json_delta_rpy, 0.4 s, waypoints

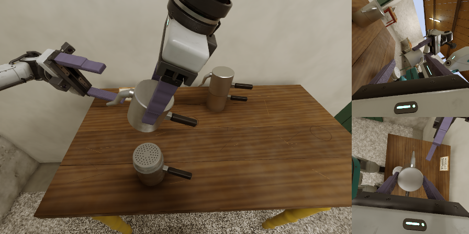R 390 48 263, 13 40 -91, 99 -3 13, 81. L 474 165 241, -34 -94 -1, -26 9 96, 108. Base. Camera 150 0 467, 69 0 -73, 0 -100 0

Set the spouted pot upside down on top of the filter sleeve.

{"right": {"position": {"x": -16.7, "y": 5.3, "z": -8.2}, "rotation": {"roll": -21.4, "pitch": 7.4, "yaw": -15.6}, "grip": 0.56}, "left": {"position": {"x": 0.2, "y": 0.3, "z": -0.2}}, "base": {"forward": -0.2, "left": 0.0, "turn_left": 0.0}}
